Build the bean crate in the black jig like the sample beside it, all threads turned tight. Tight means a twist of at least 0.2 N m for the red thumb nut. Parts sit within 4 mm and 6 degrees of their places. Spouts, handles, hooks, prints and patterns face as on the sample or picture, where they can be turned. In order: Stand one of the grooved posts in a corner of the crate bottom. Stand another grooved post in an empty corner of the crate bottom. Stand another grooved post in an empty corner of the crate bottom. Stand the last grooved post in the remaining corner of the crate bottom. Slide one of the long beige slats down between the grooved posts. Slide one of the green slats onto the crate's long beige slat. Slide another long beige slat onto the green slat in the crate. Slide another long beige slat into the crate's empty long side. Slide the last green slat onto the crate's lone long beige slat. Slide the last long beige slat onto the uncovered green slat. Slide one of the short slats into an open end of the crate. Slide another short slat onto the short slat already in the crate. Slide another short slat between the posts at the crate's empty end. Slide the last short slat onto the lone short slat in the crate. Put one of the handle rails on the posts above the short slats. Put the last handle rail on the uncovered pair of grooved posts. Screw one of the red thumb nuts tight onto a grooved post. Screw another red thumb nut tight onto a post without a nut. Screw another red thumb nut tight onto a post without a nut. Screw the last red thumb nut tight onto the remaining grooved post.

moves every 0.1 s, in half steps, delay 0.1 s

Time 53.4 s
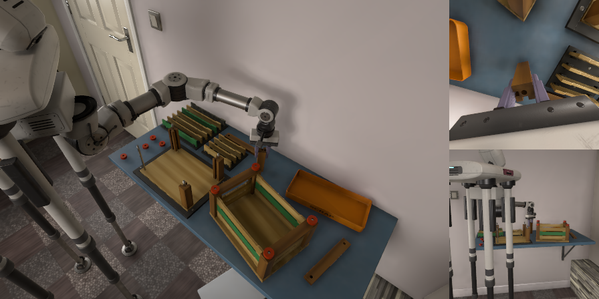C545 R538702444500600500401500512031e453635471

R500458500
R500442500
R500430500
R500430500
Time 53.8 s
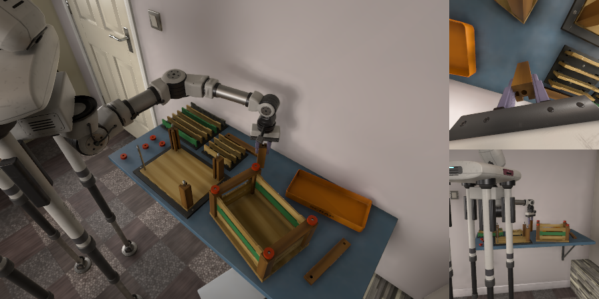C545 R538693444500600500401500512031e452630471

R500446500
R501466498
R500484500
R500494500
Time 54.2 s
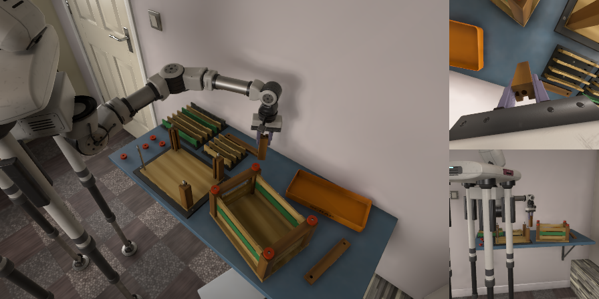C545 R538682443500600500401500512031e452626470

hold
hold
hold
B498503500
B495508500
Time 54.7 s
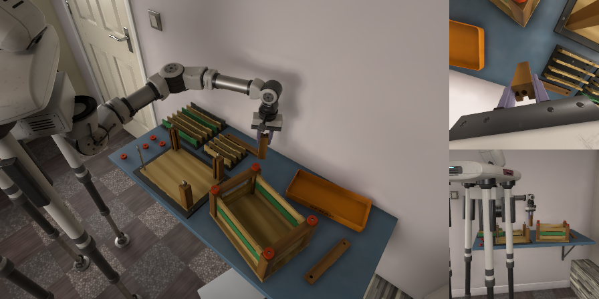C545 R537682444500600500401500512031e452626471

B492515500
B488521500
B485527500
B482532500
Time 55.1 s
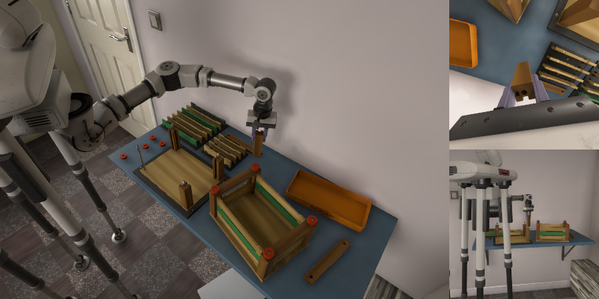C545 R530682450500600500401500512031e445626477

B480535500
B479538500
B477541500
B476543500
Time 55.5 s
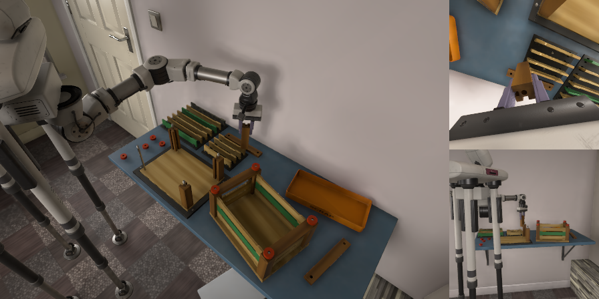C545 R517682462500600500401500512031e431626489

B476543501
B476543501
B477541500
B478539500
